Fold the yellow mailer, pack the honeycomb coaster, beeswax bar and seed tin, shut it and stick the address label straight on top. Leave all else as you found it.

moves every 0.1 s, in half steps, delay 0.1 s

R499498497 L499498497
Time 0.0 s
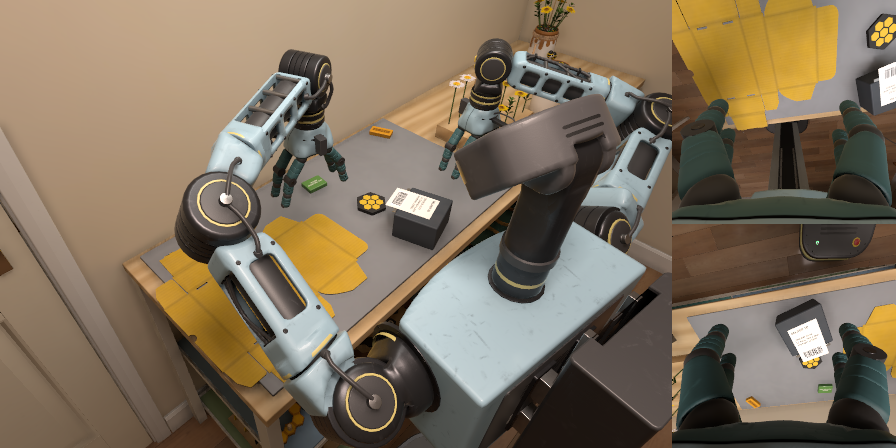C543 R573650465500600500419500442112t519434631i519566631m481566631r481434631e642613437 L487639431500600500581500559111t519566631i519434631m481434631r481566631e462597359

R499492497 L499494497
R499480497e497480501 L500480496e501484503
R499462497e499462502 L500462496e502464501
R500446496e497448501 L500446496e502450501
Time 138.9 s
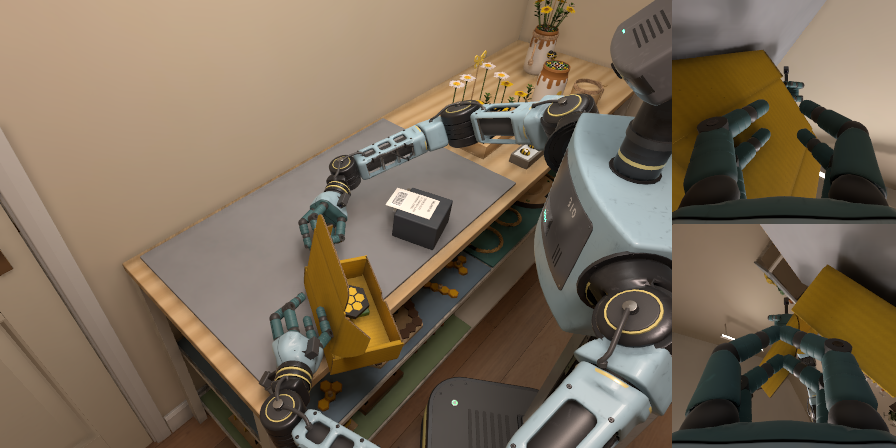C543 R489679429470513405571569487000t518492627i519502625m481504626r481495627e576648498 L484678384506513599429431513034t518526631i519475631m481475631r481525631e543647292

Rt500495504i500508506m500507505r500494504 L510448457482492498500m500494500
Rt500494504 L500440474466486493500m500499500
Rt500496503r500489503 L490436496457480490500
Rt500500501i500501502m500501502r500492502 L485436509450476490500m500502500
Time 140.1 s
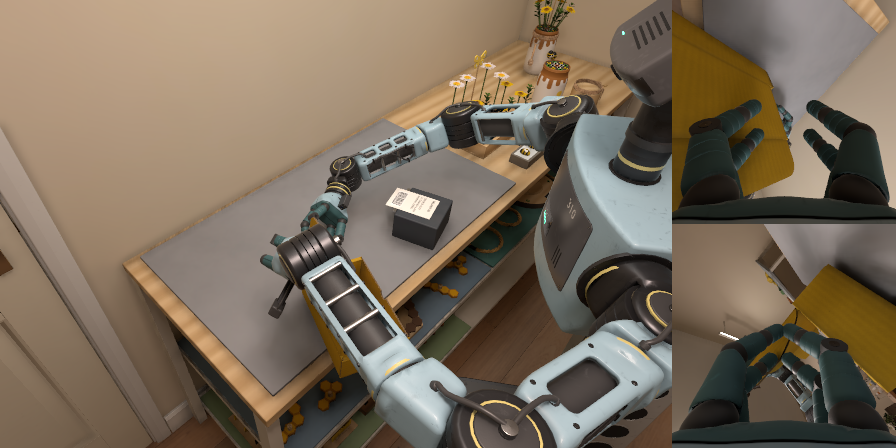C543 R489679428470512405570570487000t518493631i519505631m481503630r481486630e576649498 L481654393483580558412461529046t518531631i519469631m481469631r481531631e534610294

Rt500505498i500490495m500495497r500505498 L520480619445472490500
Rt500501500i500496498m500501500r500499500 L521480621445472490500
Rt500501499r500499500 L523480622445472490500
Rt500501499i500496498 L523482618450474490500
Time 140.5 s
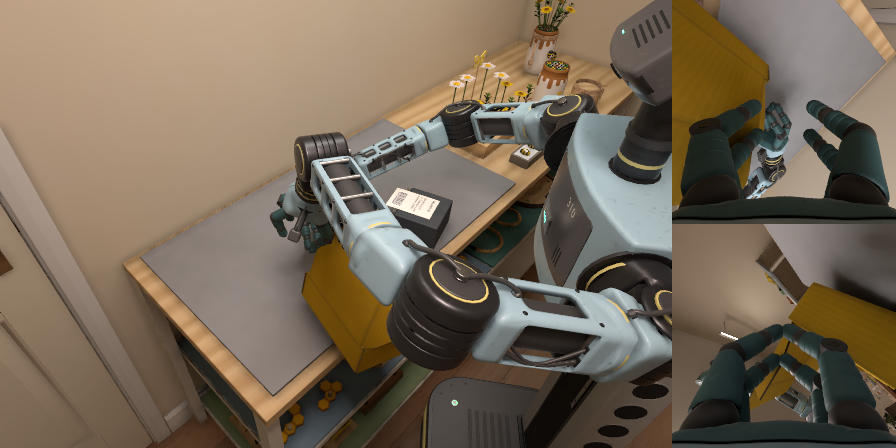C543 R489679429470512405570570487000t518493631i519505631m481502629r481488629e576648498 L484650413482595524406476524046t518531631i519469631m481469631r481531631e526598325

Ri500496498 L524488583465482492500
Rr500501500
L509498508
Rt500501501i500502501m500503502r500500502
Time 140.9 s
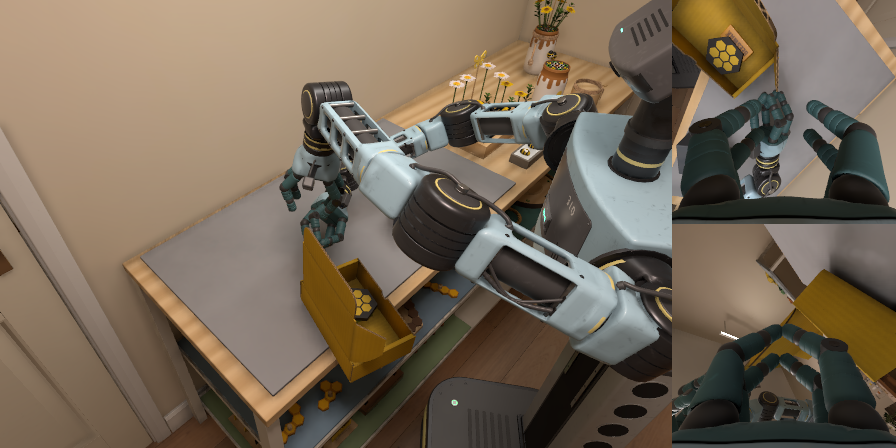C543 R489679429470512405570570487000t518492630i519505631m481502629r481487630e576648498 L487648426485599502403485518046t518531631i519469631m481469631r481531631e531596356

Rr500501502
Rt500502500i500501500r500502501
Rr500504500
R502500501r500505500 L503500499
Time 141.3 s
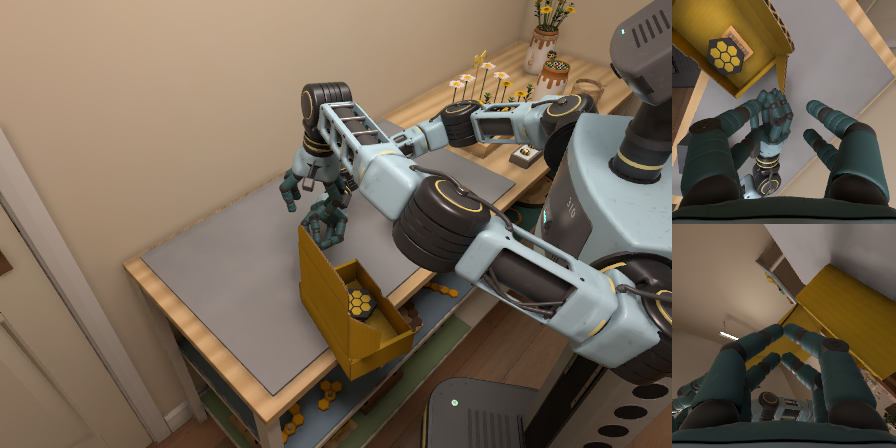C543 R489679429470512405570570487000t518493631i519507632m481505631r481488631e576648498 L487648426485599502403485518046t518531631i519469631m481469631r481531631e531597357

Rr500505500
Ri500498500m500499500r500505500
R501498498t500505497i500491495m500489495r500510495 L502500497
Rt500517490i500473483m500472482r500527483
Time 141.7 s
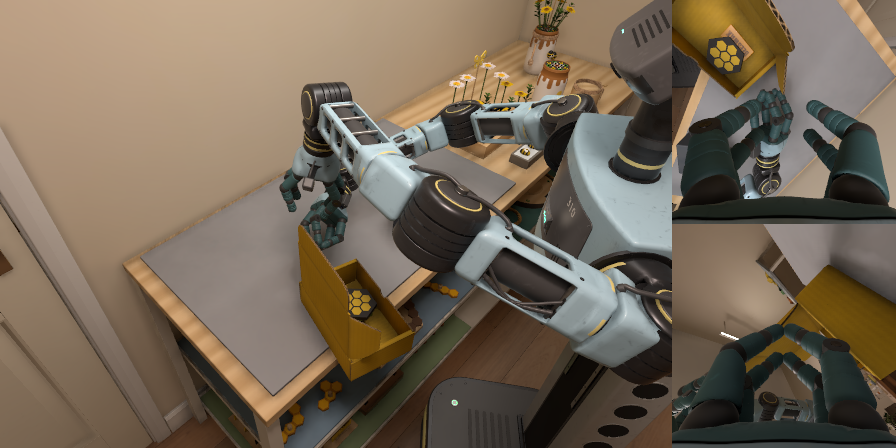C543 R489679429470512405570570487000t518493631i519507631m481506632r481492632e576648498 L487648426485599503403485518046t518531631i519469631m481469631r481531631e531597357

Rt500521487i500469477m500467476r500531477
Rt500513492i500478486m500477485r500522486
R506498506t500506497i500488493m500486492r500512493 L497480501t500495500i500505500m500505500r500495500
R514498523t500499500i500498499m500496498r500502498 L490444508
R521498534503498502500t500498500i500500499m500499498r500500498 L482418510503500499500t500495500i500505500m500505500
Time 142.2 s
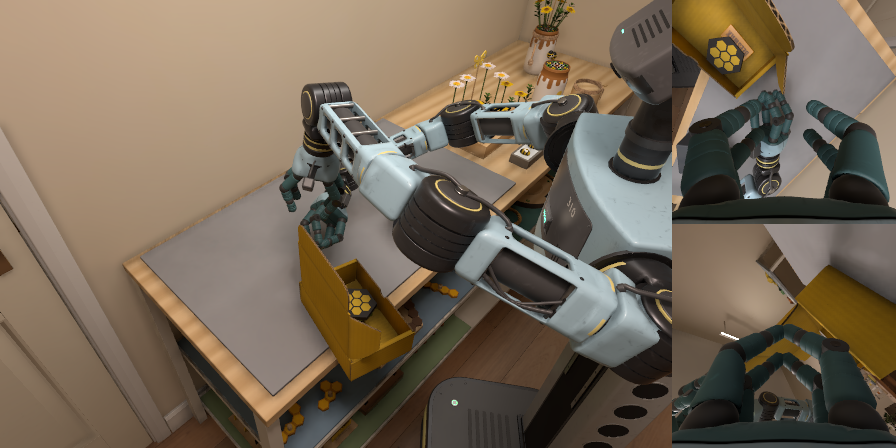C543 R489679429470512405570570487000t518494629i519505630m481504631r481493631e576648498 L486648426485599503403485518044t518530631i519470631m481470631r481530631e531597357

R524498534509496508500t500491501i500509501m500509500r500493500 L474414505507500500500i500505499m500506499r500495499
R519498523518490513500t500484501i500517501m500518500r500486500 L458436481521500497500t500490498i500515496m500516496r500485496
R514496508525484520500t500483501i500519501m500520501r500484501 L437472449535500493500t500497499i500505499m500506499r500495499
R509496496534480526500t500489501i500513501m500514501r500489501 L418502423549500490500t500502501i500497501m500497501r500503501
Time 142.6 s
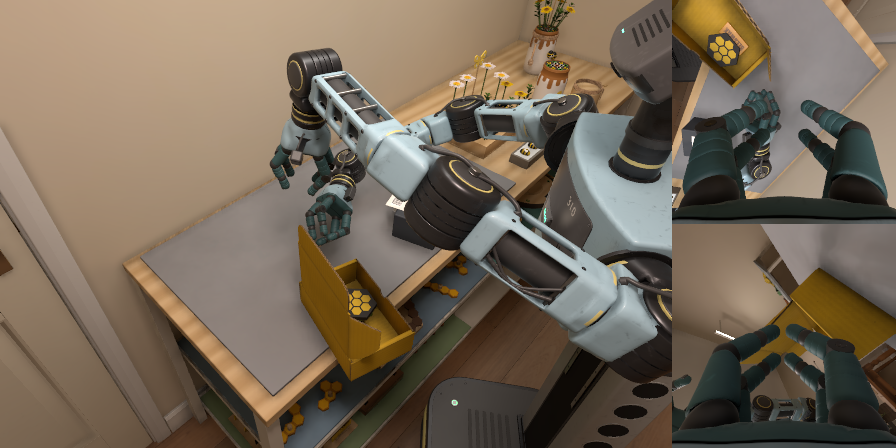C543 R492679436471516405567574492011t518485630i519513631m481511630r481486630e579646501 L482634428486599507403485518029t518523631i519478630m481478630r481523630e535595363

R509496489539478529500t500496500i500506500 L409520408557502488500i500493502r500507502
R510494492539478529500m500502500 L411526405560502488500t500503501
R512494496539478529500t500501500i500500499 L418530404560500488500
R512494496539478529500i500499500r500501500 L434536405557500488500
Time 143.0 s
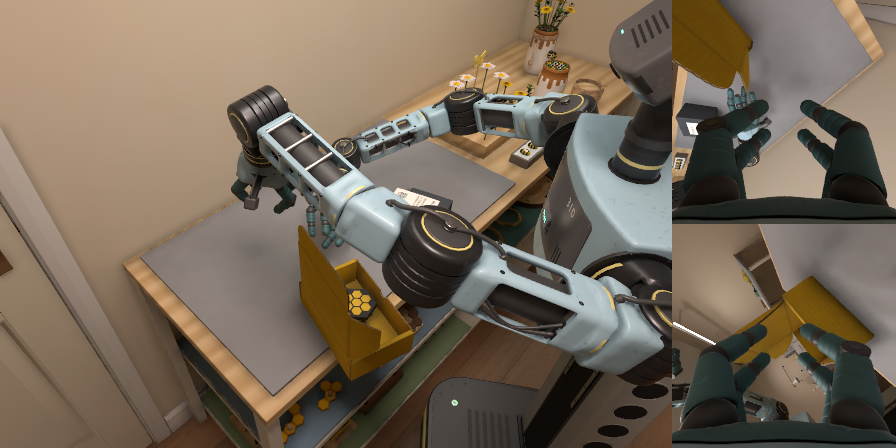C543 R494679435480532407554583517034t518475631i519525631m481524631r481476631e578641502 L466636414493592538402487514033t518525631i519476631m481476631r481524631e526600343

R511494493540478530500m500499500 L454544400557500488500
R511494490540476530500 L477552396554500489500
R511496490540476530500t500501500i500499500 L503560393554500489500
R512496489539476529500 L525568391551500489500
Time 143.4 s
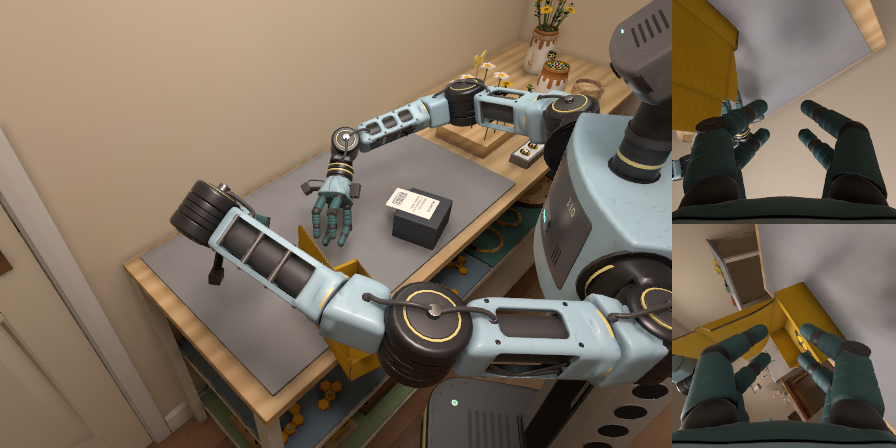C543 R496679434484550415534583543032t518476631i519524631m481524631r481476631e577636504 L456643398500574567401491510033t518525631i519475631m481476631r481525631e523613324

R512498489538478530500 L541574392550500488500
R512498489538478530500e488468500 L550576392550502488500
R510500487539478529500 L554578395550502488500
R510502487539478529500 L555580396550502488500
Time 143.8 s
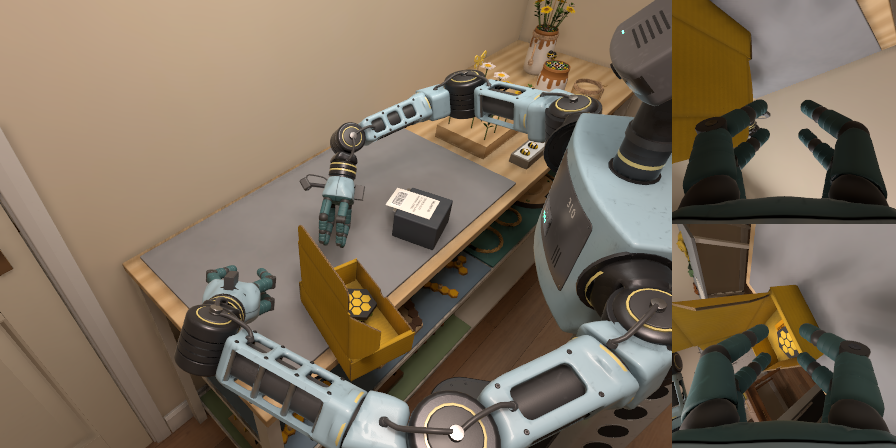C543 R497679432484567427511575566031t518477631i519524631m481523631r481477631e575631504 L462656379504550587400495508033t518525631i519475631m481475631r481525631e530628301

R510502485539478529500 L555580396550502488500
R510502485539478529500 L547564414541502490500
R509504482540476530500 L529538450525502494500
R509506482539476529500 L513514482e501506503
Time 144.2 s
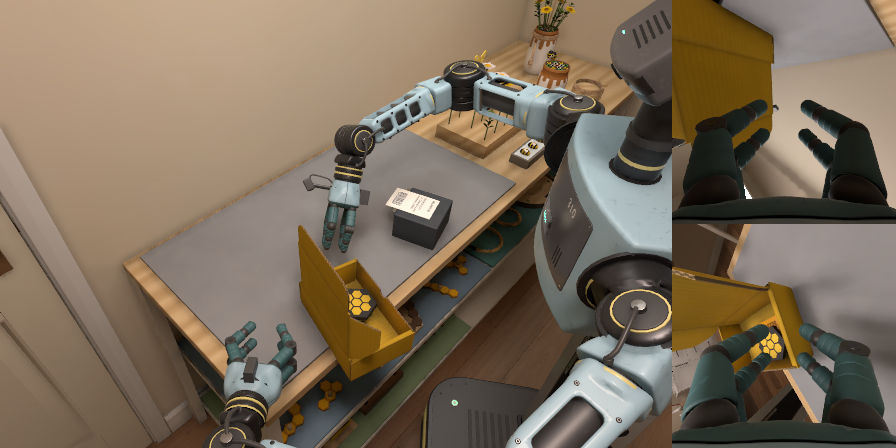C543 R499680430480579442489557582031t518477631i519524631m481523631r481477631e573626504 L470669361507522597400499507033t518525631i519475631m481475631r481525631e540641291

R509508482538478530500
R509506482538478530500 L503498502500500500500
R509506482538478530500
R510506480539478529500
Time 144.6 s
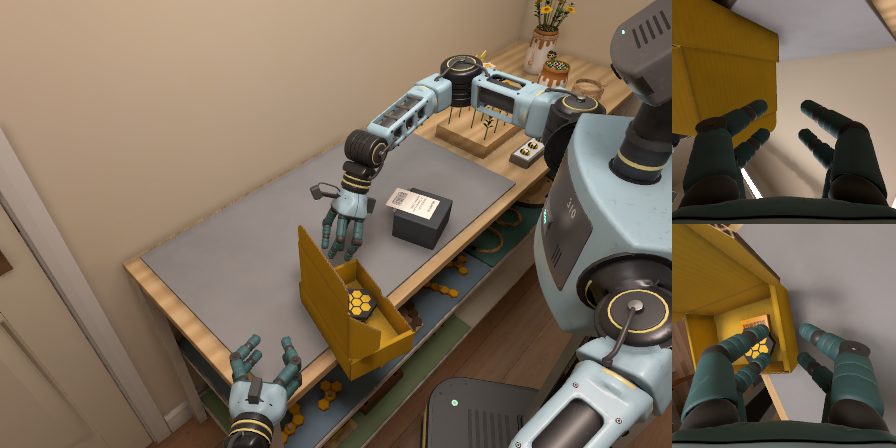C543 R500682427472587459469532589031t518477631i519524631m481523631r481477631e571622502 L472670359508517598400500508033t518525631i519475631m481475631r481525631e541642291

R508508479539478529500
R508506484532482525500
hold
R504500498507496507500
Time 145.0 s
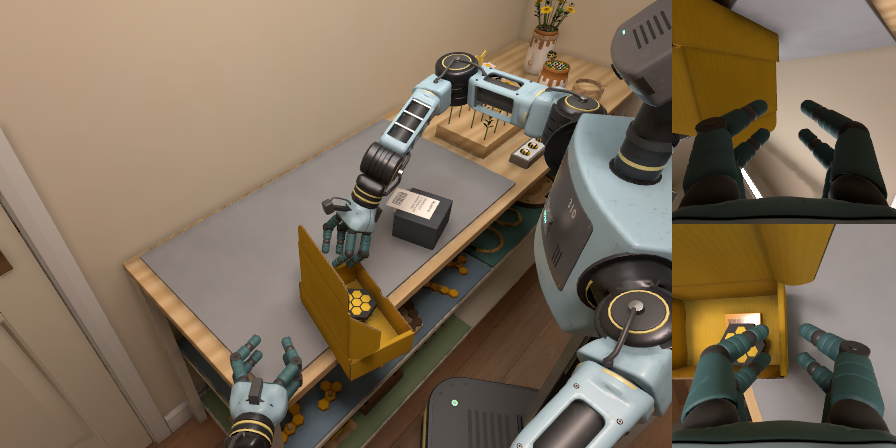C543 R500683424461588475454505588031t518477631i519524631m481523631r481477631e567620499 L472670359507517598400500507033t518525631i519475631m481475631r481525631e541642291

hold
hold
hold
R502516501
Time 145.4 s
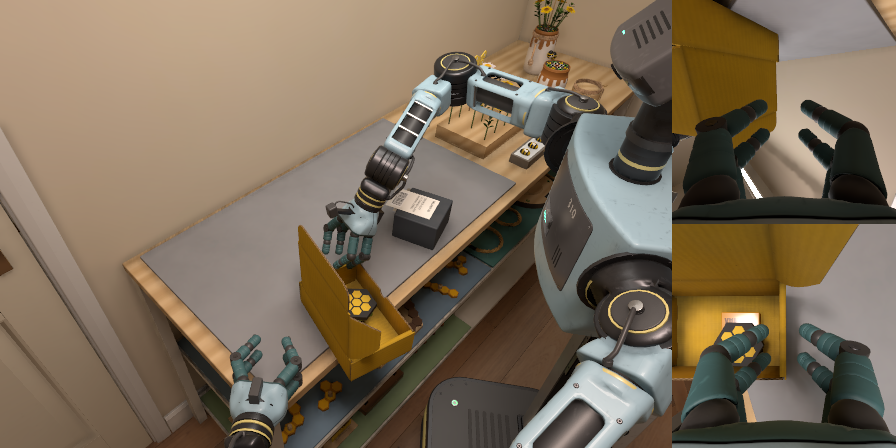C543 R501683424459588477452500588031t518477631i519524631m481523631r481477631e566620498 L472670359507517598400500508033t518525631i519475631m481475631r481525631e541642291

R500534500
R502544501
R502546501t500505500i500495500m500495500r500506500
R503546499e492516490
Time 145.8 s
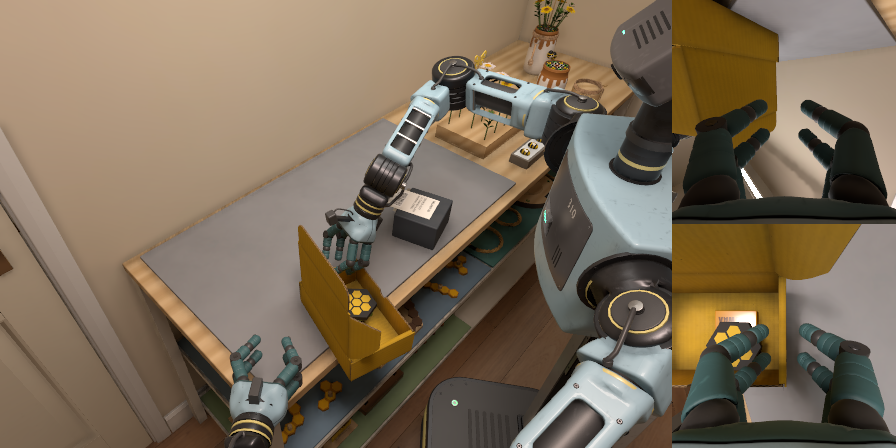C543 R500689424459588477452500588030t518477631i519523631m481523631r481477631e566622498 L472670359507517598400500508033t518525631i519475631m481475631r481525631e541642291

R503544499500500500500t500505500i500495500m500495500r500506500
R504530500t500505500i500495500m500495500r500506500
Rt501505500i500495500m500495500r500506500
Rt501505500i500495500m500495500r500506500
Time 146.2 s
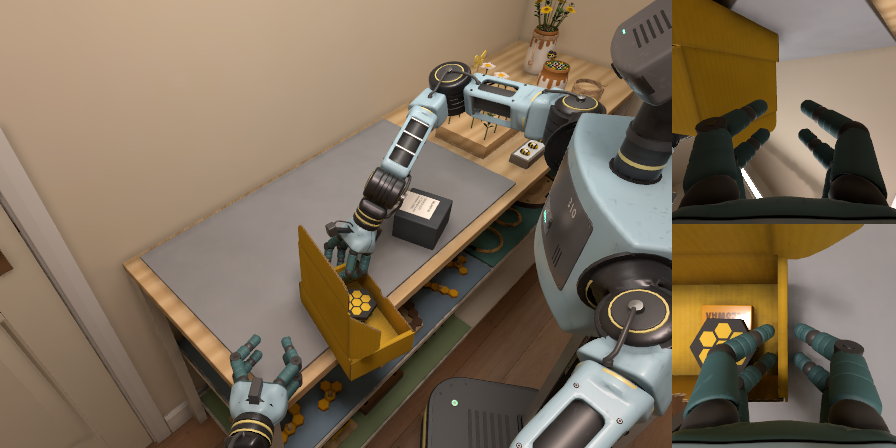C543 R501696423459588477452500588017t518484631i519517631m481517631r481484631e565625497 L472670359507517598400500508033t518525631i519475631m481475631r481525631e541641291

Rt500505500i500495500m500495500r500506500
Rt500505500i500495500m500495500r500501500
Rt500505500i500495500m500495500
Rt500501500i500499500m500499500r500503499
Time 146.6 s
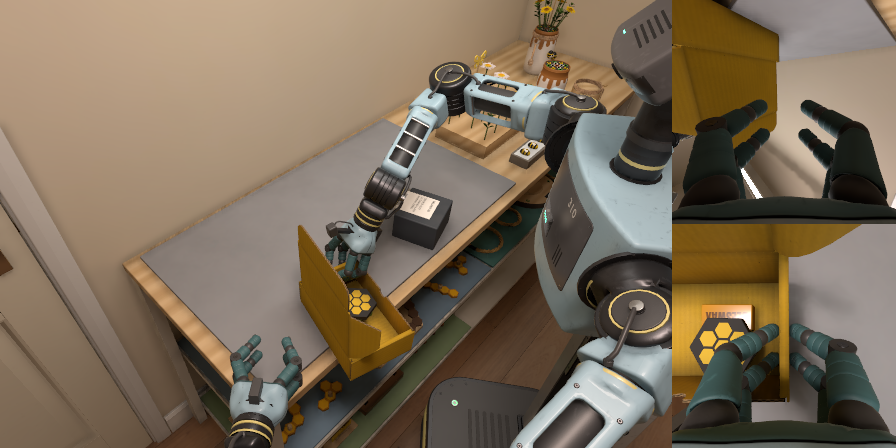C543 R501696423459588477452500588007t519489632i519512632m481512632r481487632e565625497 L472670359507517598400500508033t518525631i519475631m481475631r481525631e541641291

Rt500513494i500482491m500482491r500522490
Rt500524485i500466477m500466477r500537476
Rt500531479i500458465m500458465r500543464
hold
Rt500528480r500541465
hold
Rt500528481
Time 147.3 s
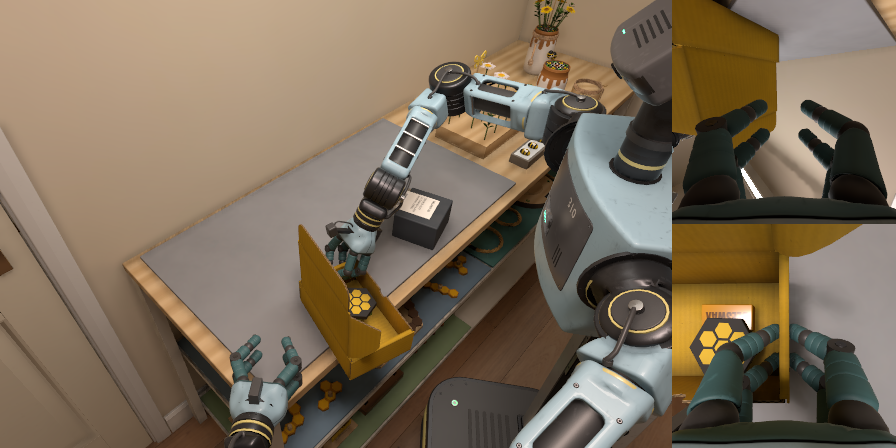C543 R501696424459588477452500588002t519491630i519510630m481510631r481491631e565625497 L472670359507517598400500508033t518525631i519475631m481475631r481525631e541641291

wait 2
R500498504
R497498508500504500500
R497498517500510500500
R500500523500518500500
R502500527500524500500
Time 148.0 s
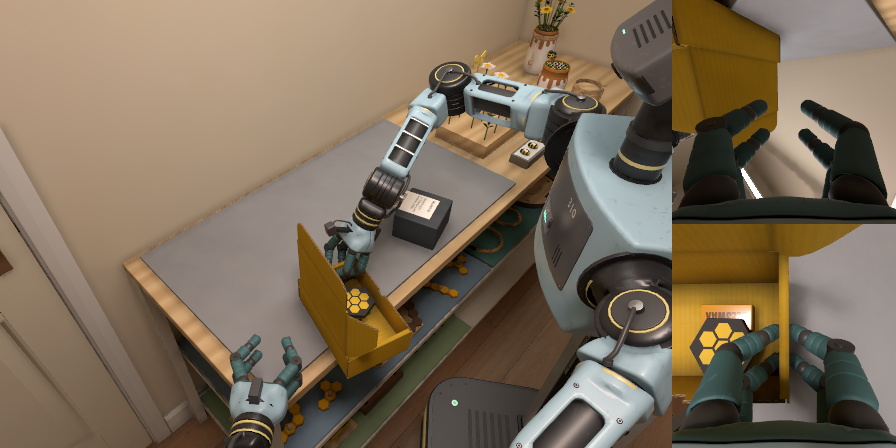C543 R500696425459588478454500589002t519491630i519510630m481510631r481491631e565625497 L472670359507517598400500508033t518525631i519475631m481475631r481525631e541641291

R506498528499528502500
R510498525499532502500
R514498523500532500500
R514500518500532500500
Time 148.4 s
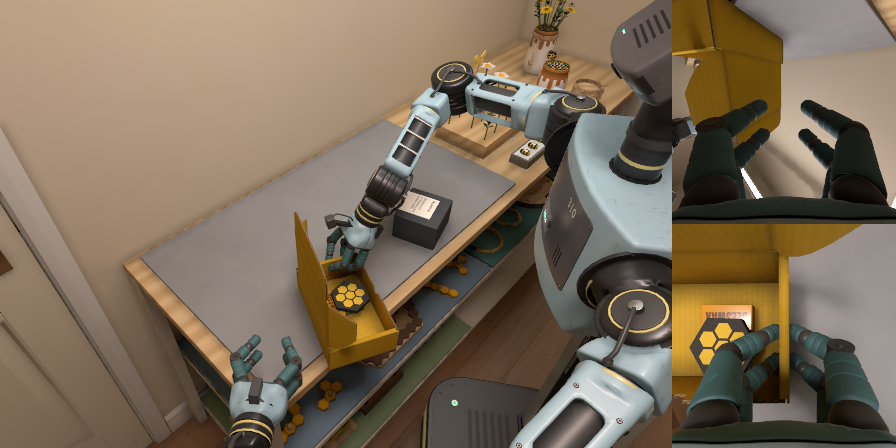C543 R500696430455588485469500595002t519491630i519510630m481510631r481491631e567625498 L472670359507517598400500508033t518525631i519475631m481475631r481525631e541641291

R517500515500532500500
R520498510500532500500
R521498508500532500500
R521498504500532500500
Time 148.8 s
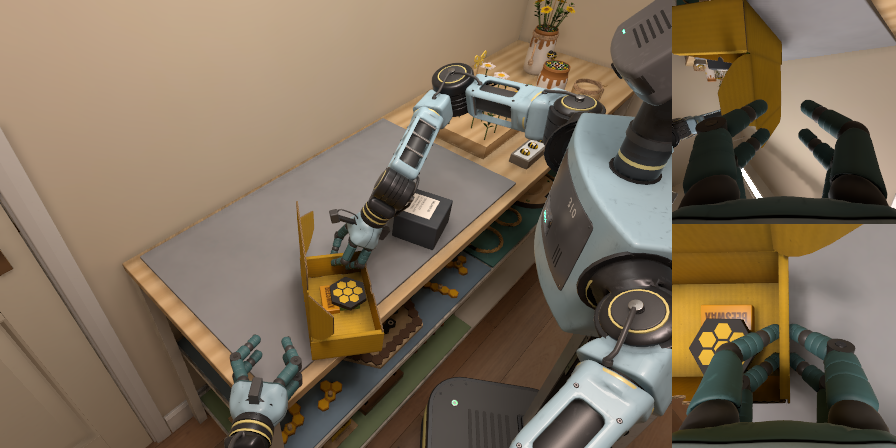C543 R503696433454588495488500599002t519491630i519510630m481510631r481491631e567627499 L472670359507517598400500508033t518525631i519475631m481475631r481525631e541641291

R520498503499532502500
R520498503500530500500
R517498503500528500500
R512500503500522500500
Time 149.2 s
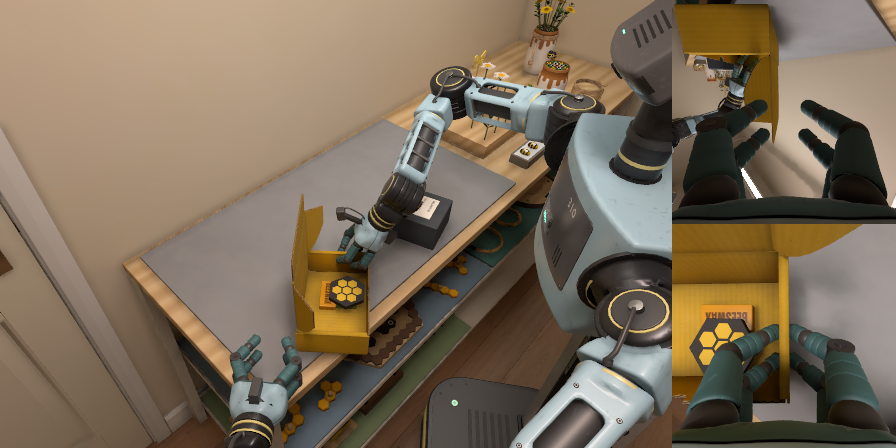C543 R506696434453588504508500600002t519491630i519510630m481510631r481491631e566628497 L472670359507517598400500508033t518525631i519475631m481475631r481525631e541641291

R508500503500514500500
hold
hold
hold
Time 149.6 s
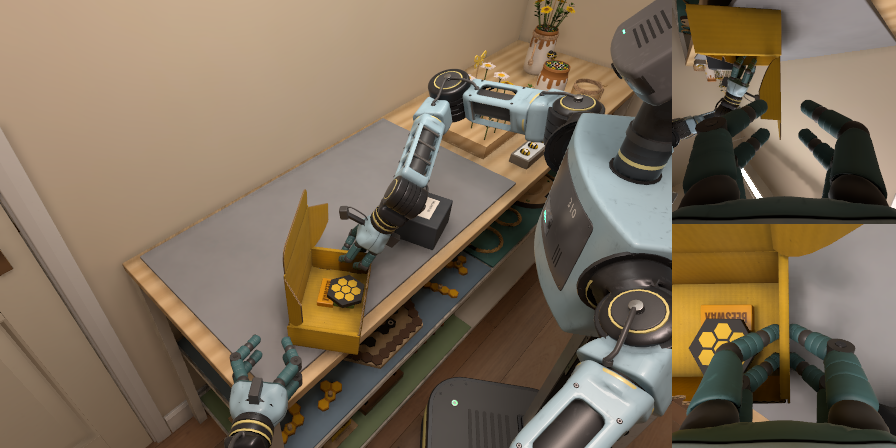C543 R508696434454588509518500598002t519491630i519510630m481510631r481491631e565629496 L472670359507517598400500508033t518525631i519475631m481475631r481525631e541641291

B502503497
B508513486
L500500500 B517525472
B525536460
